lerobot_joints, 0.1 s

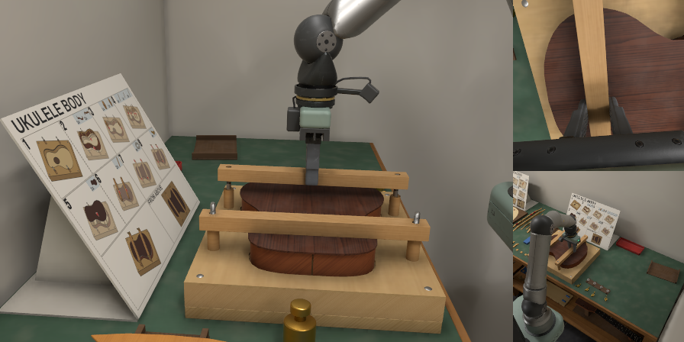R joints -14 24 3 104 -2 52 19, 516 143 120, 0 0 -100, 1 100 0, 27. Torso joints 505. Base. Camera 545 995 398, 7 -95 -31, -100 -8 1
{"j1.pos": -14.2, "j2.pos": 24.3, "j3.pos": 3.2, "j4.pos": 103.9, "j5.pos": -1.9, "j6.pos": 51.9, "j7.pos": 18.7, "grip.pos": 25, "t1.pos": 504.8, "forward.pos": 0.0, "left.pos": 0.0, "turn_left.pos": 0.0}

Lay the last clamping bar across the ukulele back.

{"j1.pos": -14.3, "j2.pos": 24.7, "j3.pos": 3.2, "j4.pos": 104.2, "j5.pos": -1.9, "j6.pos": 51.2, "j7.pos": 18.7, "grip.pos": 0, "t1.pos": 504.9, "forward.pos": 0.0, "left.pos": 0.0, "turn_left.pos": 0.0}
